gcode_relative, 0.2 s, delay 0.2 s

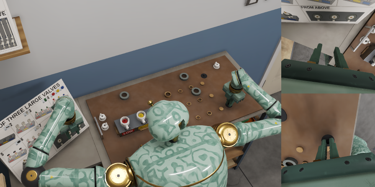R 354 -481 54, 1 -1 -100, -99 -16 -1, 9. L 442 344 147, 0 0 -100, 22 -98 0, 35. Base. Camera -355 362 1348, 58 -26 -78, -40 -92 1

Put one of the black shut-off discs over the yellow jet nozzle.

T1 G91 G1 X9.8 Y44.5 Z10.3 A0.2 B0.3 C0.0 S0.0
